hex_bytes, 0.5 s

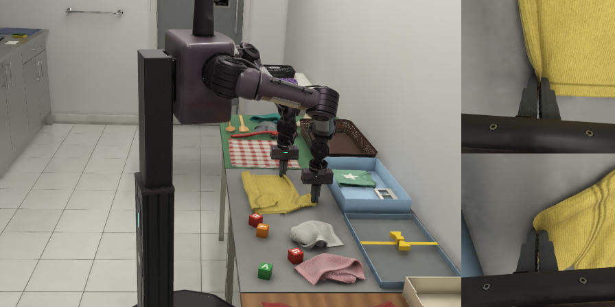R 355 890 1826, 0 100 1, -100 0 -6, 2. L 254 888 2052, 0 100 0, -100 0 -7, 3. Base. Camera 1705, 2 37 93, 100 -4 0

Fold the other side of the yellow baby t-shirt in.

80A8836BE850818805FFF8058187B48A3803818FEE800800800
